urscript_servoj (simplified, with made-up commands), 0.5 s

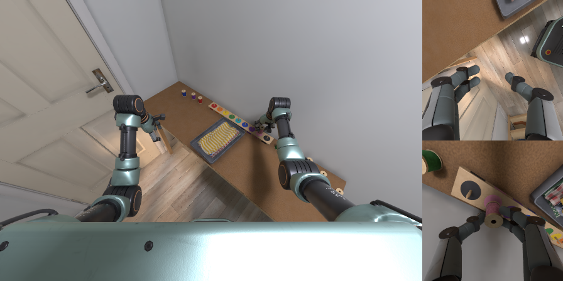R joints 36 7 61 6 -84 -87, 653 -306 73, 22 -2 -97, 11 99 1, 22, tips 0 -20 145, 12 19 147, -12 19 146. L joints 21 8 104 13 -112 18, 544 263 173, 22 -6 -97, -95 -25 -20, 44, tips 0 31 146, 12 -30 146, -12 -30 147. Torso joints 763. Base. Head 0 56. Camera 125 0 732, 56 0 -83, 0 -100 0
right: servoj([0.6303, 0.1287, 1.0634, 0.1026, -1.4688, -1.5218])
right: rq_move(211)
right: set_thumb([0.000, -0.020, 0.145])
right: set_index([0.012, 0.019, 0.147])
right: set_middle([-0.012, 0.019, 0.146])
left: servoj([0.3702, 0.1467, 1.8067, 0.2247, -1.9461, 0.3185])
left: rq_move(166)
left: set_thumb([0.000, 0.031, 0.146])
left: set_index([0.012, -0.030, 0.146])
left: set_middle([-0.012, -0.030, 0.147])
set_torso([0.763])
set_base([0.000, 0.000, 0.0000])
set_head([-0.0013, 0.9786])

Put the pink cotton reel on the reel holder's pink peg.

right: servoj([0.6274, 0.1267, 1.0304, 0.1017, -1.4326, -1.5245])
right: rq_move(240)
right: set_thumb([0.000, -0.010, 0.141])
right: set_index([0.012, 0.012, 0.144])
right: set_middle([-0.012, 0.011, 0.144])
left: set_thumb([0.000, 0.032, 0.146])
set_base([0.000, 0.000, 0.0006])
